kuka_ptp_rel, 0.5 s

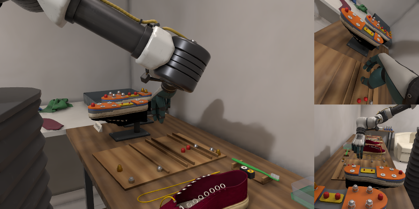R joints -8 61 100 67 -51 -10, 419 -472 130, -2 1 -100, 96 29 -2, 23, tips 15 28 124, 23 66 126, 6 66 125, -10 40 66, -21 39 60. Torso joints 419. Base. Camera -530 -368 418, 97 -10 -24, -10 -99 -1

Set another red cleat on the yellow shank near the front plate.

PTP_REL {A1 -2.94, A2 1.05, A3 -15.70, A4 16.51, A5 7.67, A6 -22.21}
GRIP(23.0)
